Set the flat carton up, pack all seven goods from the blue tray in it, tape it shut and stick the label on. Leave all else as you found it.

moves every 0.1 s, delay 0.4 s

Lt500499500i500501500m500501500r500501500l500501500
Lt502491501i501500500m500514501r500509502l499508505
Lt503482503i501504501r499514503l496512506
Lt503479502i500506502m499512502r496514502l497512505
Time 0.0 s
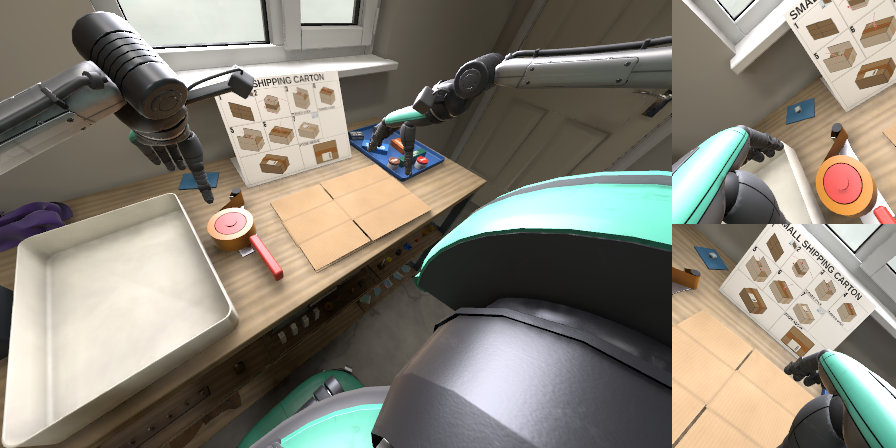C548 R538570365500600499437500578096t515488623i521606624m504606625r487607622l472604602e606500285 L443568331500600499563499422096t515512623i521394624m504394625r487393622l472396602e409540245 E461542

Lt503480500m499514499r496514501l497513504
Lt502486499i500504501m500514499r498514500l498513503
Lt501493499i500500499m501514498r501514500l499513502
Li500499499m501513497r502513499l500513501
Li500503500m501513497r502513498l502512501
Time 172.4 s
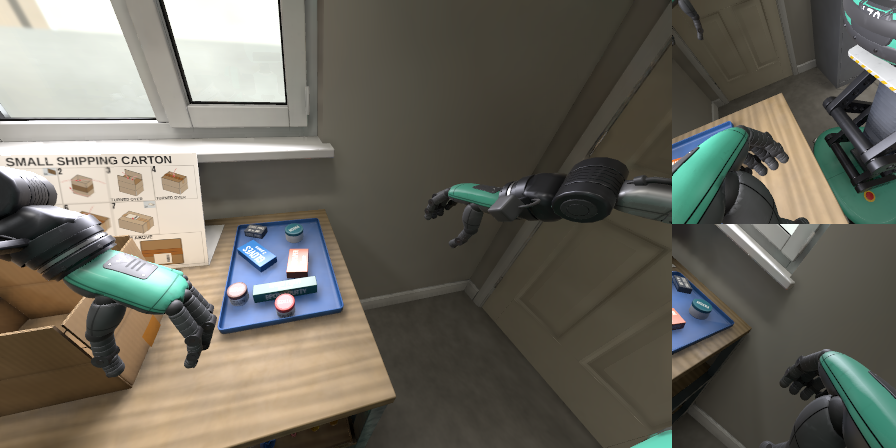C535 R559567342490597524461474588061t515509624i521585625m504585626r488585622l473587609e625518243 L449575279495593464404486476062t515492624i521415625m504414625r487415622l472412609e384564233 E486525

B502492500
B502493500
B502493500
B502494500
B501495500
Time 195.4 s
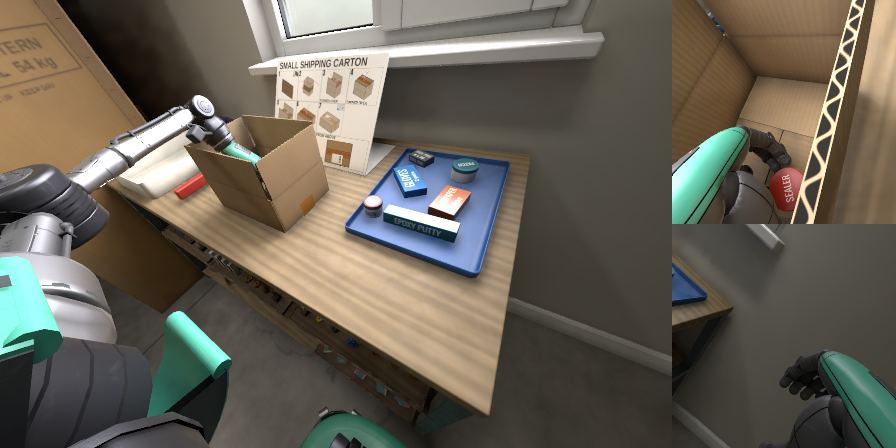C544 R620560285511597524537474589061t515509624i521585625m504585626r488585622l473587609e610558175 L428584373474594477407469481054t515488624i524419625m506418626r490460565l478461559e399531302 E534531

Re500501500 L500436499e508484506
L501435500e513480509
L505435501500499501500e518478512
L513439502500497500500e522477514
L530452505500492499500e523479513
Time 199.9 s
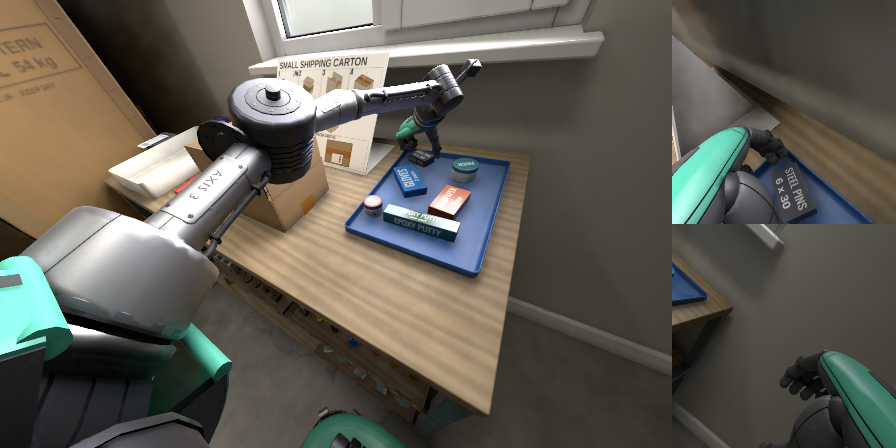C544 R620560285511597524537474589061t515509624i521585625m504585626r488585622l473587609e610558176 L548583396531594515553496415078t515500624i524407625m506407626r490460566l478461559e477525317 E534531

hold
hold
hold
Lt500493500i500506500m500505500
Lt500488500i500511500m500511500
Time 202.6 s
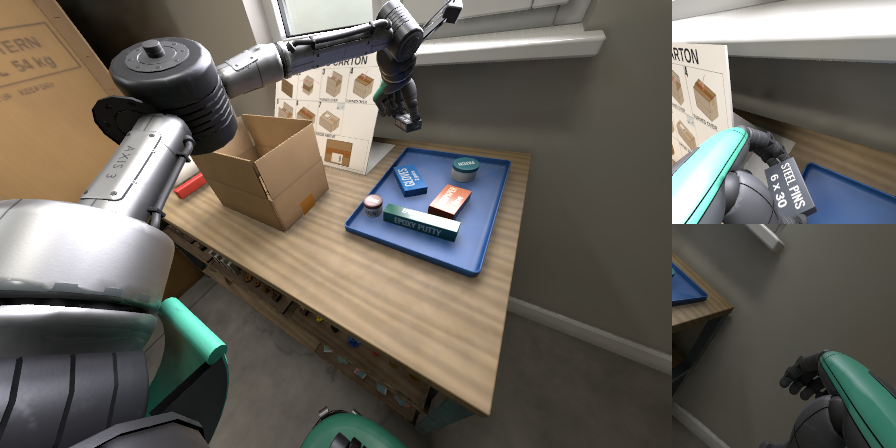C544 R619560285510597524537474589061t515509624i521585625m504585626r488585622l473587609e610558176 L533557391532595501521494402055t515488624i523418625m506418625r490458556l478459551e454512320 E534531

L458472489497529502500
L457472489497529501500
L455474488496529501500e486498494
L452477486496529502500
L448480484497529502500
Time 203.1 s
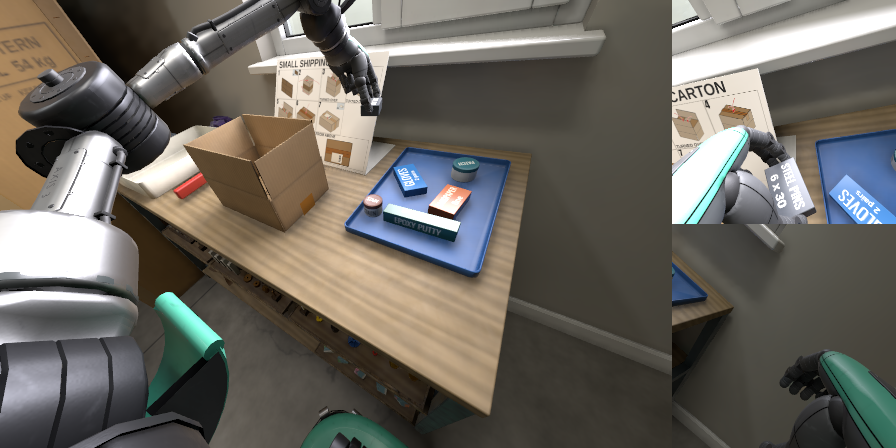C544 R619560285510597524537474589061t515509624i521585625m504585626r488585622l473587609e610558176 L511542385525595481469489406055t514488624i523418625m506418625r490457556l478458551e429513317 E534531

L443486483497527501500
L441491483497524501500
L440495482497523502500
L440497482497522502500
L442506482497521501500
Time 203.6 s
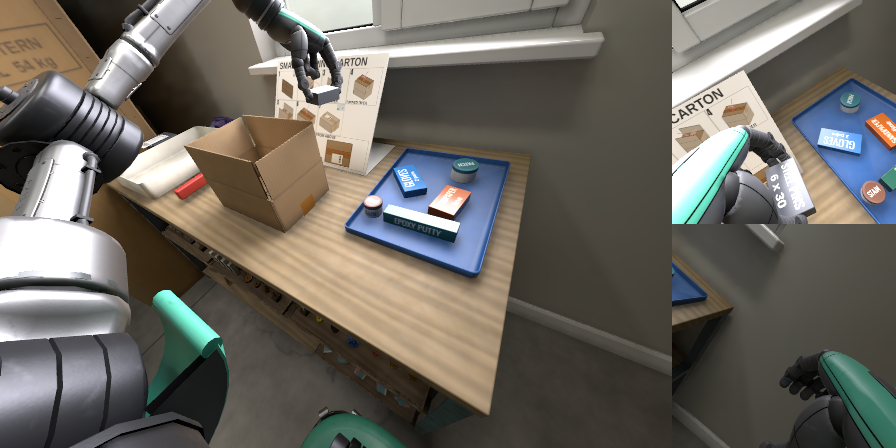C544 R620560285511597524537474589061t515509624i521585625m504585626r488585622l473587609e610558176 L485530377509594467426484434055t514488624i523418625m506418625r490457556l478458551e420514314 E534531

L446520483497519501500
L458536487498515501500e479514489
L476551493498509501500
L489560497499504501500
L496563499
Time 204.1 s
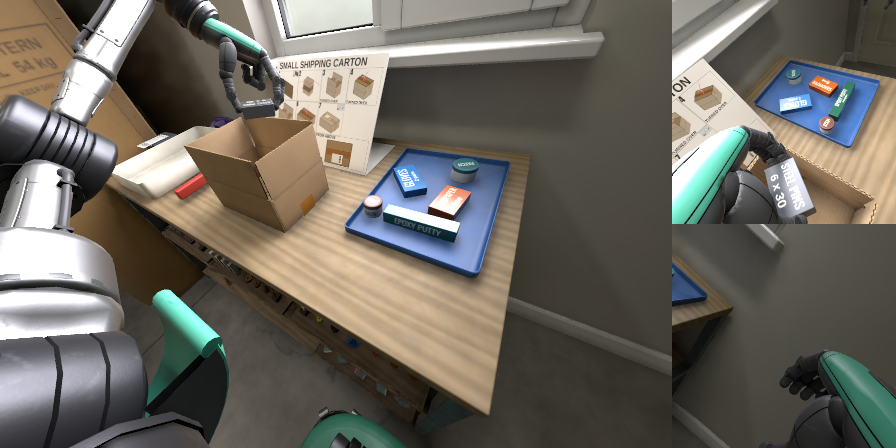C544 R620560285510597524537474589061t515509624i521585625m504585626r488585622l473587609e610558176 L453530367493593463407481469055t514488624i523418625m506418625r490457556l478458551e412517310 E534531

L499562500
L500562500
L500555500
L500542500
L500530500
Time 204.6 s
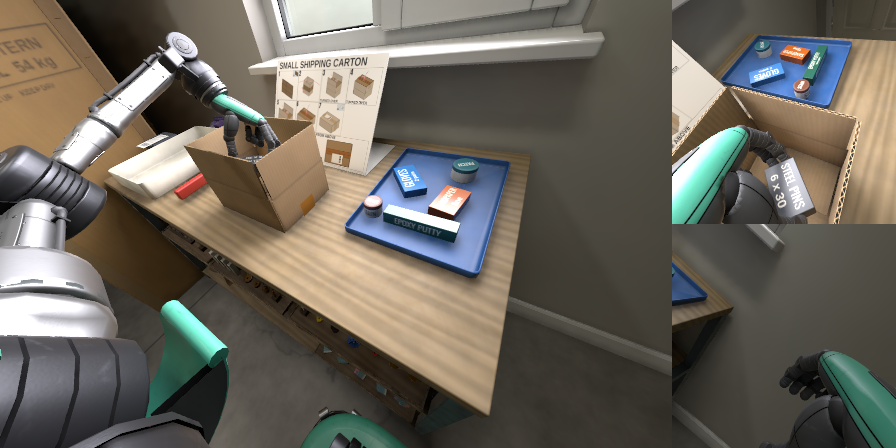C544 R620560285510597524537474589061t515509624i521585625m504585626r488585622l473587609e610558176 L444559364487592462404479481055t514488624i523418625m506418625r490457556l478458551e401526304 E534531

L500522500
L500514499
L500506499
hold
hold
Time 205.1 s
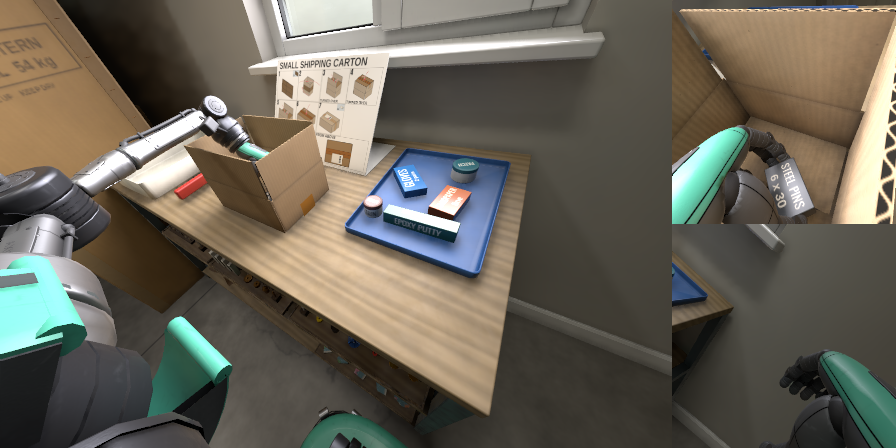C544 R620560285511597524537474589061t515509624i521585625m504585626r488585622l473587609e610558176 L444584364488592462404479481055t514488624i523418625m506418625r490457556l478458551e399532302 E534531

Lt501491500i500505500m500505500
Lt500499500i500500501m500501500
Lt500501500i500499500m500499500
Lt500501500i500498500m500498500
Lt500501500i500498500m500497500
Lt500502500i500497500m500497500
Lt500506500i500495500m500492500r500502504l500501503
Lm500492500
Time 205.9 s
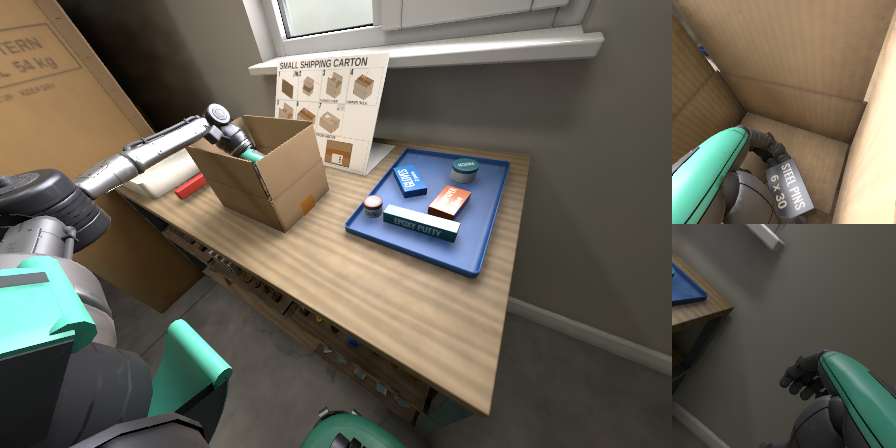C544 R620560285511597524537474589061t515509624i521585625m504585626r488585622l473587609e610558176 L444586364488592462404479480058t514490624i523417626m506417625r490457556l478458551e399532302 E534531

Lt501503500m500492500r500502507l501502506
Lm500493500l501501503
L500497500
L500492500r500500502l500500502
L500476500m500501501r500500502
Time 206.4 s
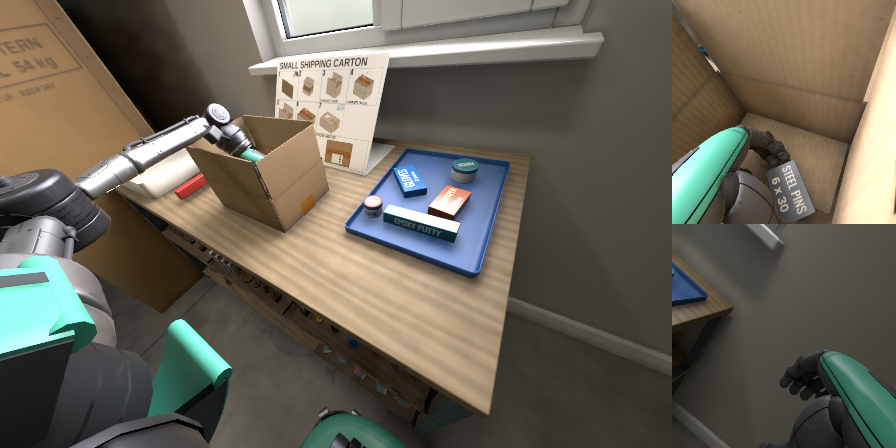C544 R620560285511597524537474589061t515509624i521585625m504585626r488585622l473587609e610558176 L444585364488592463404479480069t514496625i523411626m506412625r490459559l478459553e399532302 E534531

L500454500m500504500
L500440500m500504500r500500502l500500502e503488503
L500436499m500503500e506486506
L501436499e510485508
L504438499e515484510
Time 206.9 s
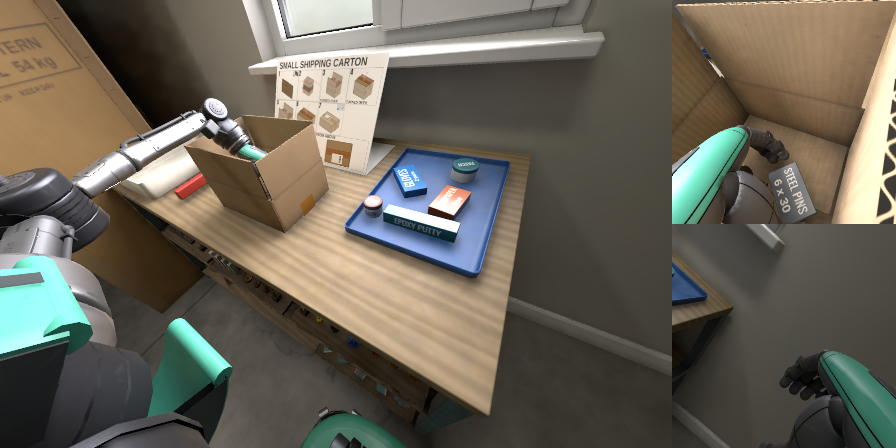C544 R620560285511597524537474589061t515509624i521585625m504585626r488585622l473587609e610558175 L444581364488592462404479480072t515496625i523411626m506406625r490459564l478461557e399531302 E534531

L517443496500498500500e515482508
L534455491501496500500
L548473488502494501500
L557491486503492501500
L559507485503490500500
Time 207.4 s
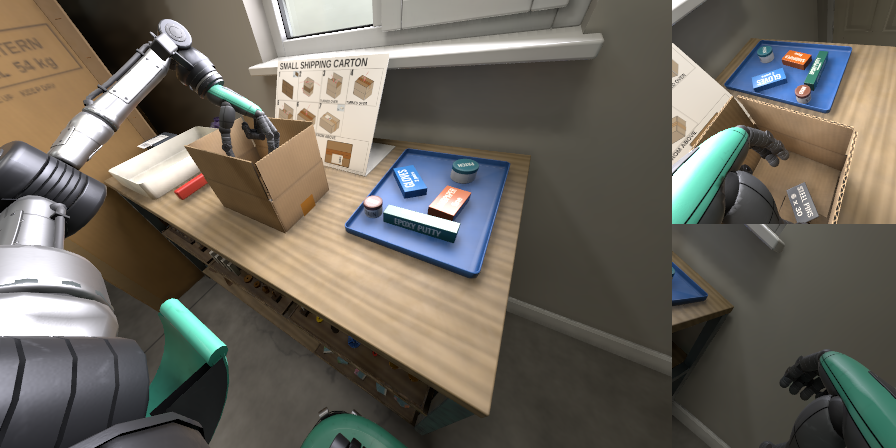C544 R620560285511597524537474589061t515509624i521585625m504585626r488585622l473587609e610559176 L445545364488592463404480480070t515496624i523411626m506411625r490459566l478461559e404523306 E534531

L558518485504489499500
L555527486505488499500e500503500
L552534487505486499500e499503500
L549539487505485499500
L546543487506485499500
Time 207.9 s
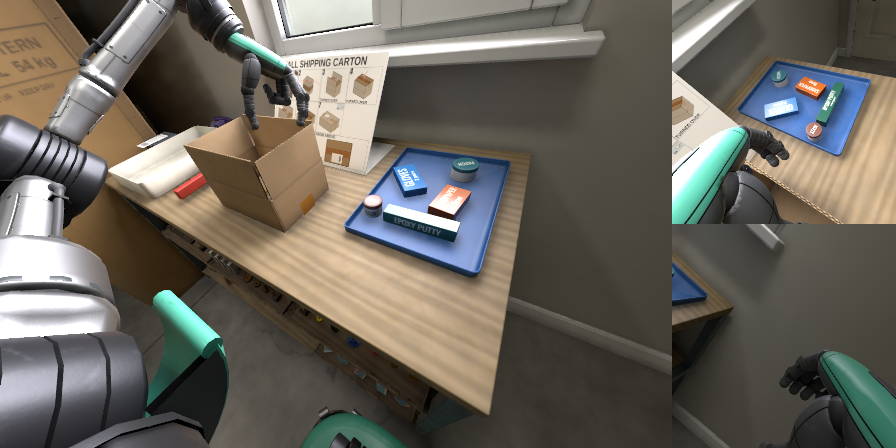C544 R619560285511597524537474589061t515509624i521585625m504585626r488585622l473587609e610558176 L470536358491594466408479467070t515496624i523411626m506411625r490459566l478461559e406520307 E534531

L540547489505487500500
L532552492504489500500
L521543495503493499500
L509522497502497499500
L501506499
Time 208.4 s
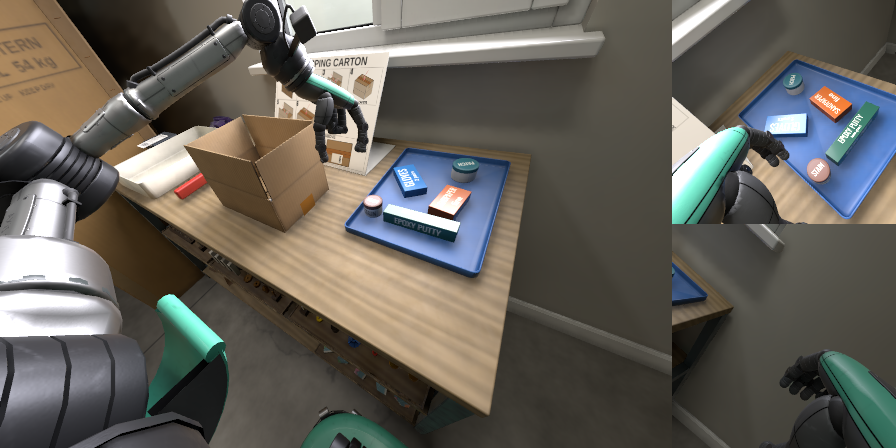C544 R620560285511597524537474589061t515509624i521585625m504585626r488585622l473587609e610558176 L497554351498596474419483444070t515496624i523411626m506411625r490459566l478461559e408522309 E534531

hold
hold
hold
L501510500t500498500i500501500m500503500e500499500
L501520500i500499500m500501500e500500500
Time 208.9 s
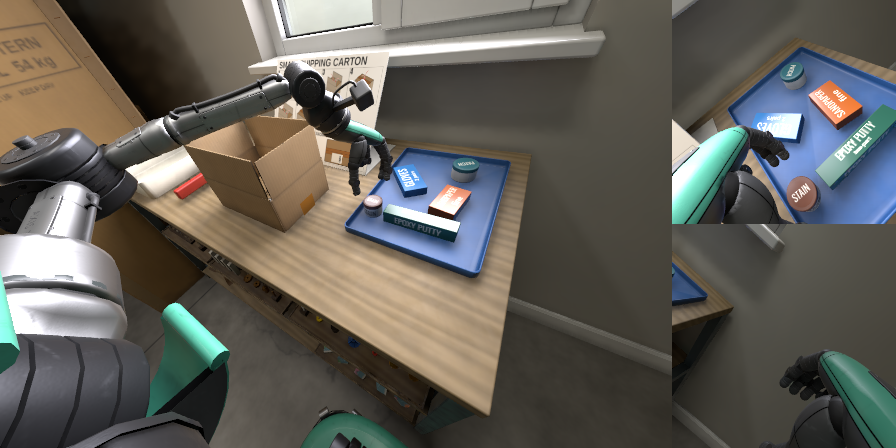C544 R620560285511597524537474589061t515509624i521585625m504585626r488585622l473587609e610558176 L507571349501597478426486435070t515496625i523411626m506411625r490459566l478461559e410525311 E534531

L501522500t500492500i500503500m500504499r500500498l501500499
L501520500t500497500m500502500r500501500l501500500
L500517500t500495500i500502500m500503500r500500499
L500515499t500501500m500500501r500500501
L499513499i500501500
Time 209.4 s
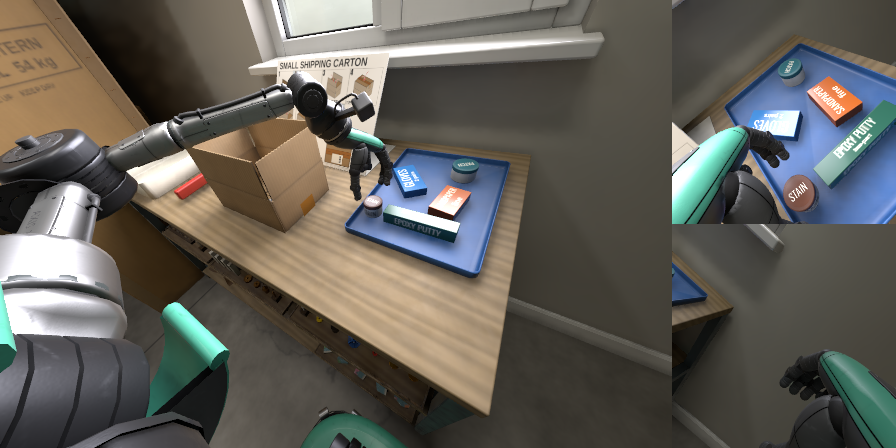C544 R620560285511597524537474589061t515509624i521585625m504585626r488585622l473587609e610558176 L507575349501598478426486435068t515495624i523411626m506412625r490459566l478461559e410525311 E534531

L500511500
L500506500
L500502500
hold
hold
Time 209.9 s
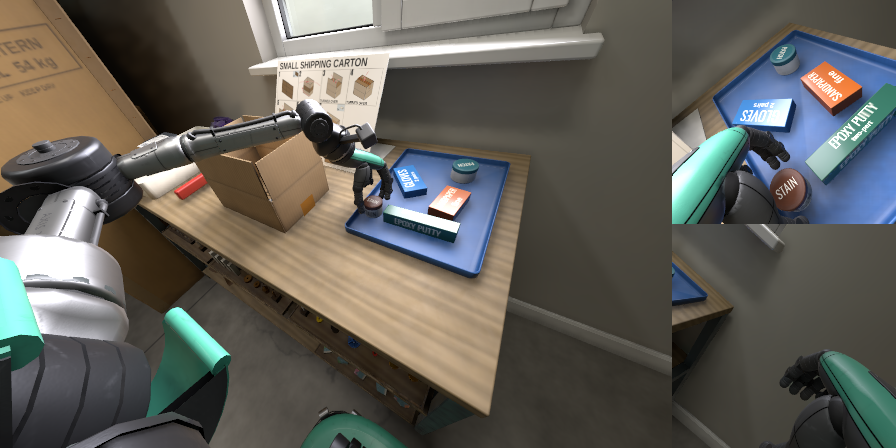C544 R620560285511597524538474589061t515509624i521585625m504585626r488585622l473587609e610558176 L508584349501597478426486435062t515491625i523414626m506414626r490460566l479461559e410528311 E534531

Lt500498500i500502500m500503500
Lt500492500i500507500m500509500
Lt500489500i500511500m500512500
Lt500489500i500511500m500513500
Lt500490500i500512500m500512500
Lt500498500i500506500m500501499
Lt500499499i500501499m500503498
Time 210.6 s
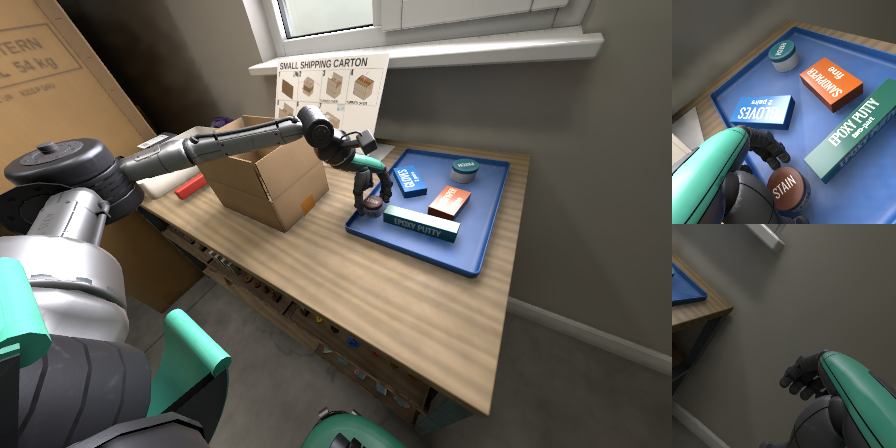C544 R620560285511597524537474589061t515509624i521585625m504585626r488585622l473587609e610558176 L508586349501597478426486435052t515487625i523419626m506420626r490460566l479461559e411528311 E534531

Lt500491498i500502499m500505498r500500499l500500499
Lt501484497i500506499m500509498r500500497l500500497
Lt501481496i499508498m500510497
Li499508498r500500497
Li499509498m500511497r500500497l500500498
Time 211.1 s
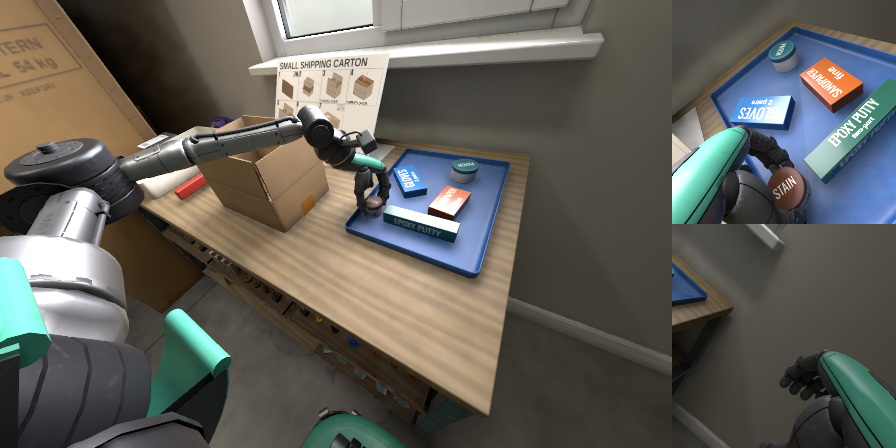C544 R620560285511597524537474589061t515509624i521585625m504585626r488585622l473587609e610558176 L508586349501598478426486435039t515482625i524428625m506428625r490460566l479461559e411528311 E534531

Ll501499498
Lr499500497l501499498
Lr499500497l500499498
L500495500
L499472500r500499497l500500498
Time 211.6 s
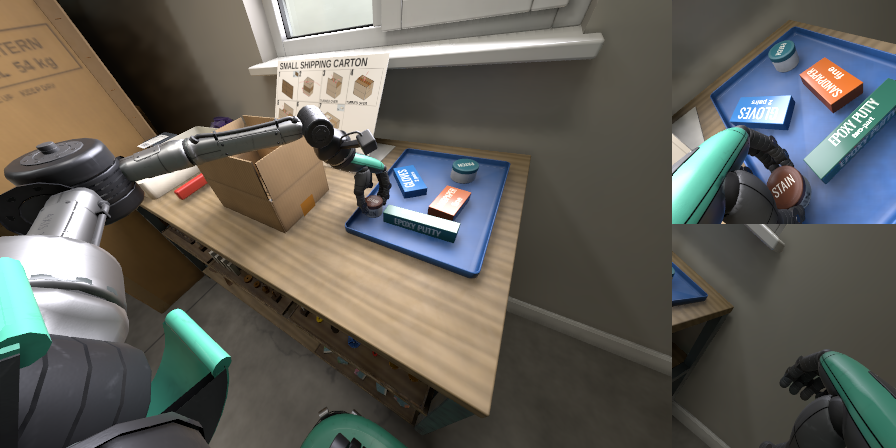C544 R620560285511597524537474589061t515509624i521585625m504585626r488585622l473587609e610558176 L508586349501598478426486435035t515479624i524429625m506429626r491460562l479460556e411528311 E534531

L496447501
L487436505t502483496l500499498
L478437509499500501500
Re501500500 L470442513r500499499e494488494
L464445516498500501500e494489494
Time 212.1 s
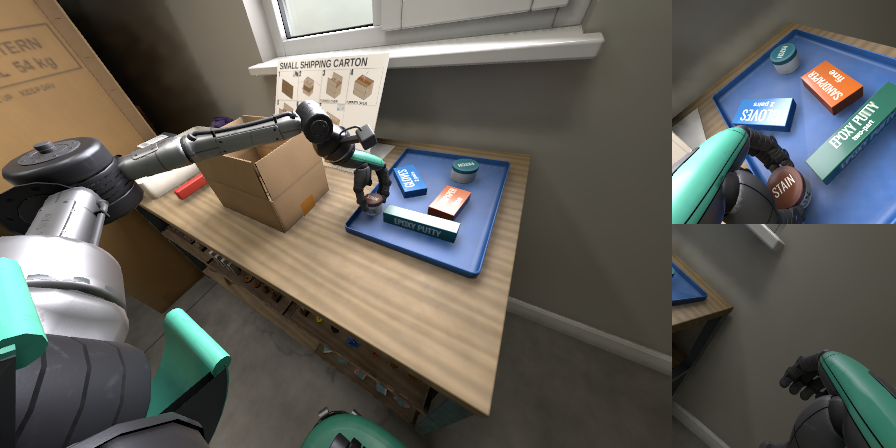C544 R620561285511597524537474589061t515509624i521585625m504585626r488585622l473587609e610558175 L508581349501597478426486435035t515479624i524429625m506429626r490460558l478459553e410527311 E534531

L460447518498500502500e496491495
L458450519r499498499e499490497
L453458521e498493497
L448466523499500502500e499494498
L443478526e498495497
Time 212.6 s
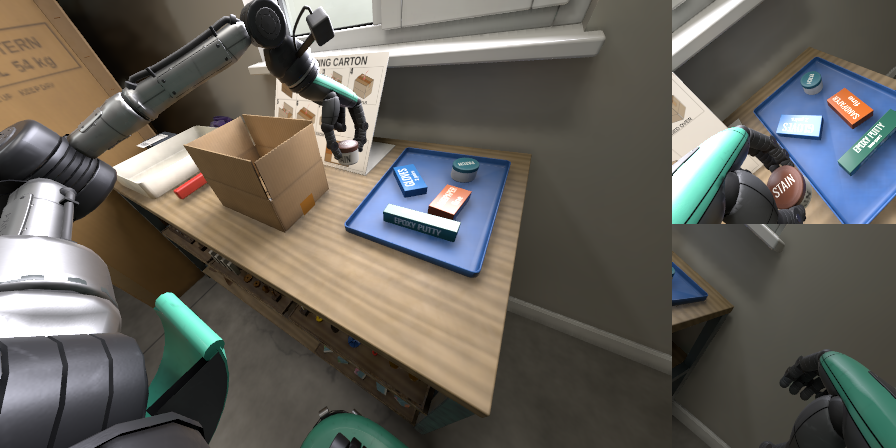C544 R619560285510597524537474589061t515509624i521585625m504585626r488585622l473587609e610558175 L493546355501597476426485434035t516479624i524429625m506429626r490458556l478458551e406520307 E534531

L440488527
L440501527499501501500
L444514525
L457535519500500502500
L473553512
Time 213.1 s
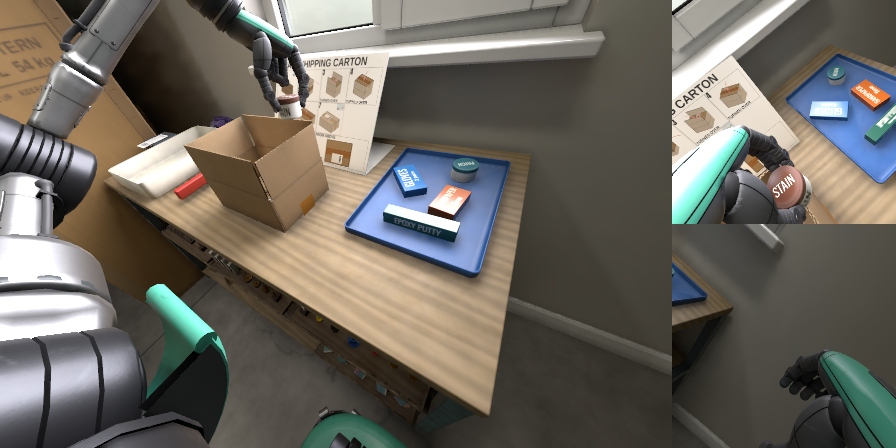C544 R620560285511597524537474589061t515509624i521585625m504585626r488585622l473587609e610558175 L469529366499597475426482435035t516479624i524429625m506429626r489457556l478458551e405518306 E534531

L487563506
L496566502
L500566500
L500563499
L500553499
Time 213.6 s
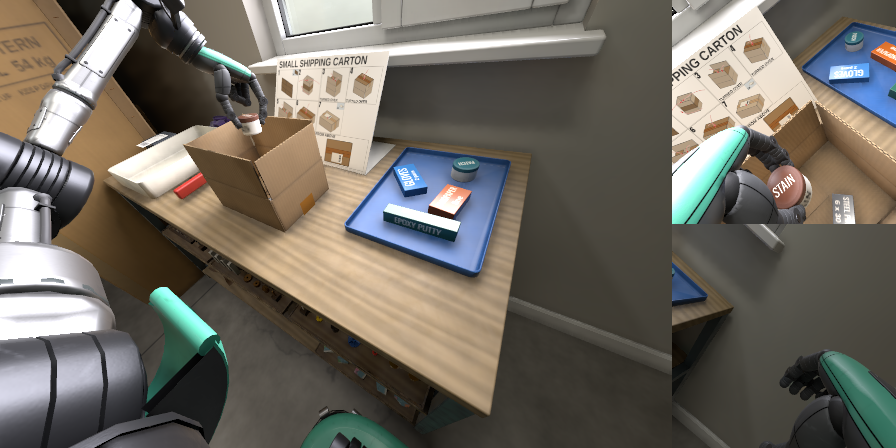C544 R619560285511597524537474589061t515509624i521585625m504585626r488585622l473587609e610558175 L444542378497597474426481435035t516479624i524429625m506429626r489457556l478458551e401523304 E534531

L500541500
L501529500
L500520500
L500511499
hold
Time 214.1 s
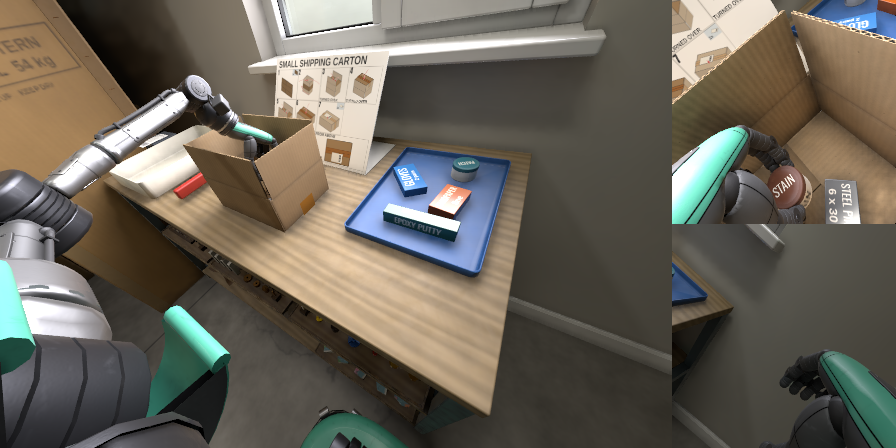C544 R619560285511597524537474589061t515509624i521585625m504585626r488585622l473587609e610558175 L443575378497597474426480435035t516479624i524429625m506429626r489457556l478458551e396531299 E534531

hold
hold
Lt500491499i499505499m500505499
Lt500499500i500501500m500501500
Lt500501500i500499500m500499500
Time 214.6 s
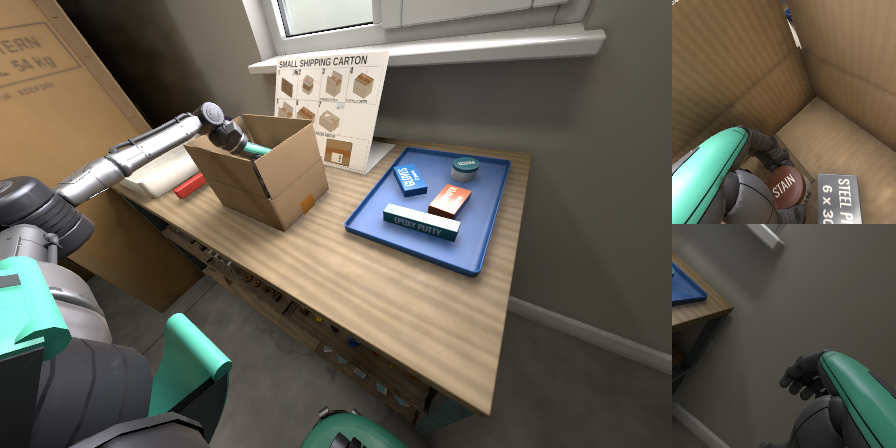C544 R619560285511597524537474589061t515509624i521585625m504585626r488585622l473587609e610558175 L443585378497597474426481435035t516479624i524429625m506429626r489457556l478458551e395532298 E534531

Lt500501500i500498500m500498500
Lt500501500i500498500m500498500
Lt500502500i500497500m500497500
Lt500508500i500492500m500491499r500502504l501502502
Lm500492499l501502503
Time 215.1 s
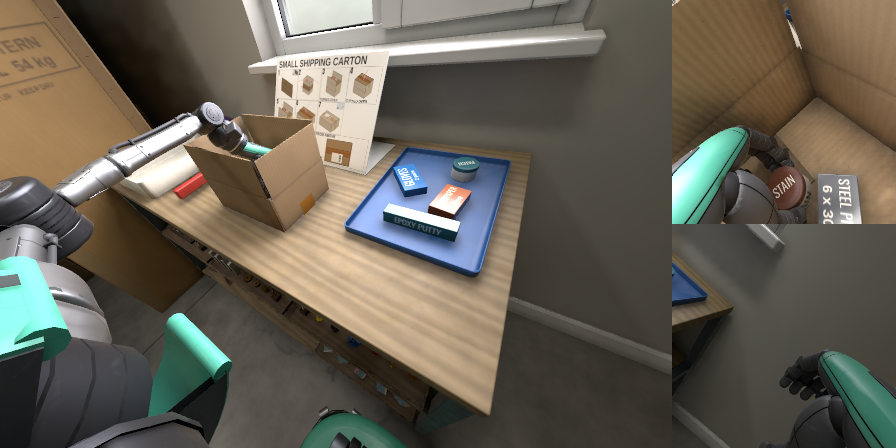C544 R619560285511597524537474589061t515509624i521585625m504585626r488585622l473587609e610558175 L443585378497597474426481435039t516482624i524428626m506427626r489457556l478458551e395532298 E534531

Lt499504500m500495499r500502507l501502506
Lt499500500r500500504
L499497500r500500504l500501503
L499491500l500500502
L500476500r500500502l500500502
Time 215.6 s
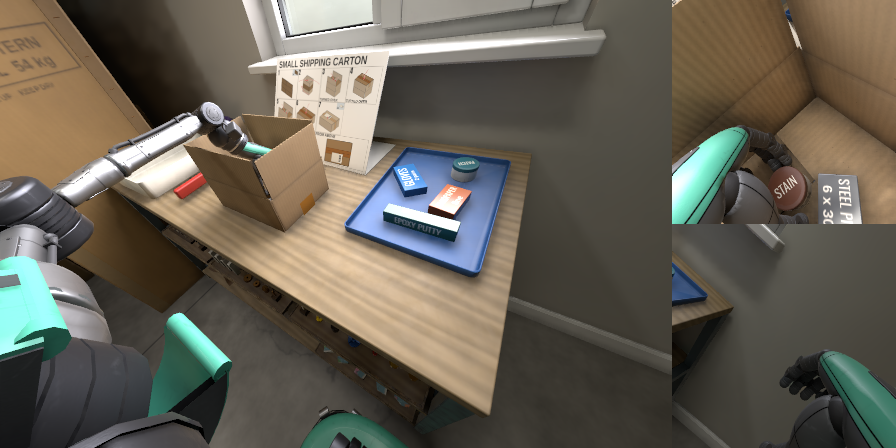C544 R619560285511597524537474589061t515509624i521585625m504585626r488585622l473587609e610558175 L443585378497597474426481435054t516489624i524420626m507419626r490459559l479460553e395532298 E534531

L500456500r500500502
L500441500
L500437499r500501501
L502438499
L504439500
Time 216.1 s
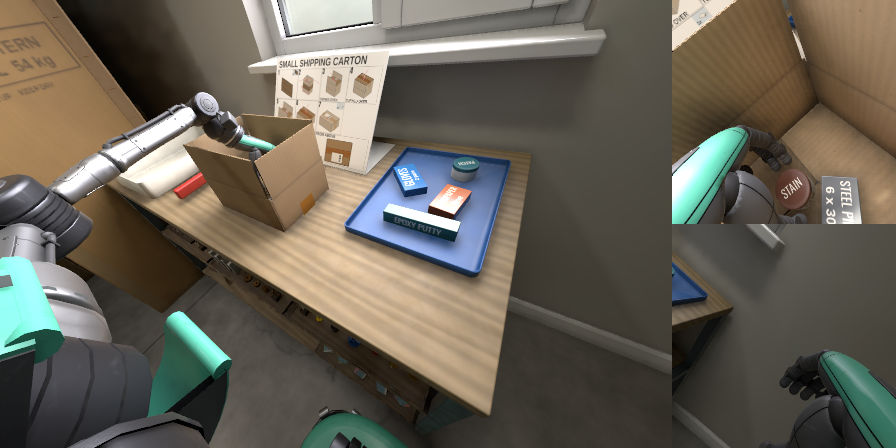C544 R619560285511597524537474589061t515509624i521585625m504585626r488585622l473587609e610558175 L443578378497597475426481435054t515488624i524419626m507418625r490459565l478461559e395531298 E534531

L515444499500502500500
L531453497502505500500e521481513
L547468496503506500500e520483513
L556485495504507500500e519489513
L561499495504508500500e519494512
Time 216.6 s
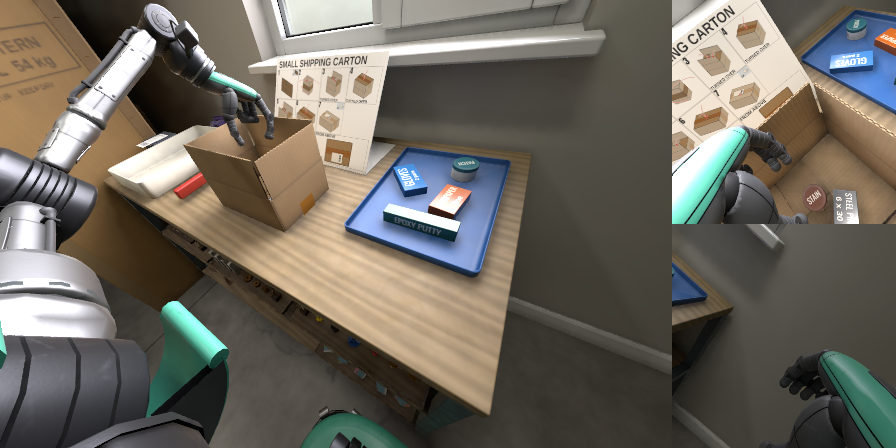C544 R619560285511597524537474589061t515509624i521585625m504585626r488585622l473587609e610558175 L446542378498597475426482436054t515488624i524419626m507418625r490460566l478461559e402525304 E534531

L562504495505509500500e520495512
L561508495506509500500e521496512
L560513495506511499500e521499511
L558520494507513499500e522502510
L555527495508514499500e521505511
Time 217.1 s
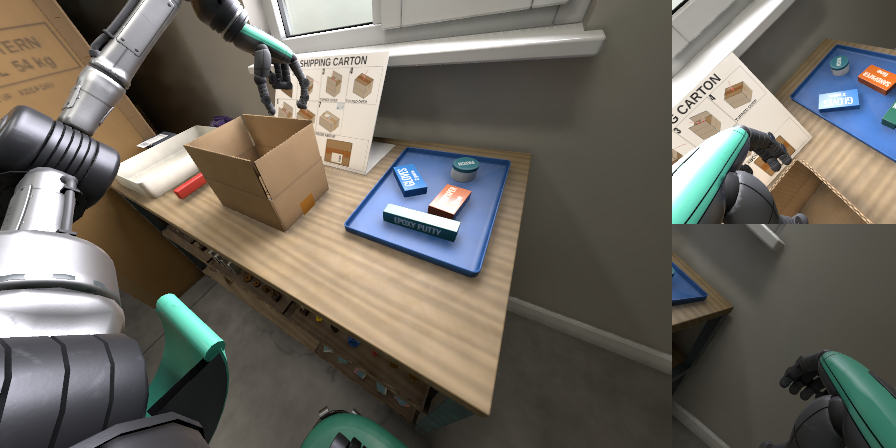C544 R619560285511597524537474589061t515509624i521585625m504585626r488585622l473587609e610558175 L472534376494598482418485444054t515488624i524419626m507418625r490460566l478461559e410519310 E534531

L553531495509515499500e519507509
L551534495510515499500e520508509
L551536495510516499500e523509509
L550535495509516499500
L544540496508514499500
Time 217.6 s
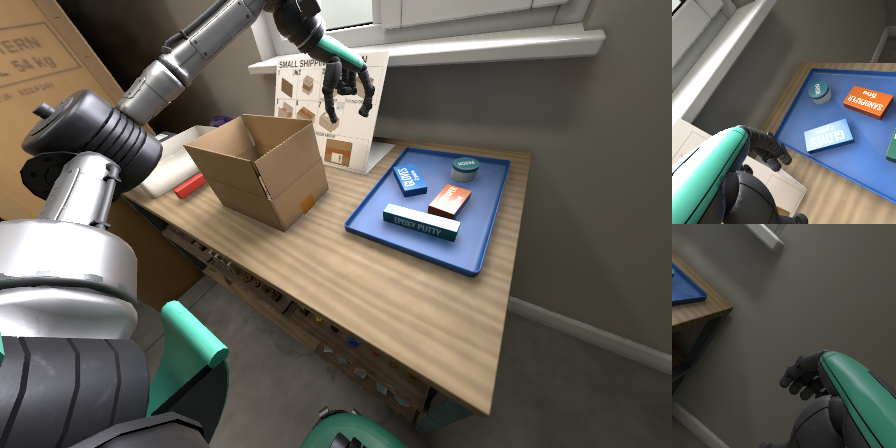C544 R619560285511597524537474589061t515509624i521585625m504585626r488585622l473587609e610558175 L506546373492600498407492465054t515488624i524419626m507418625r490460566l478461559e425519317 E534531

L535547497507511499500
L522540498505508499500
L509520500
hold
hold
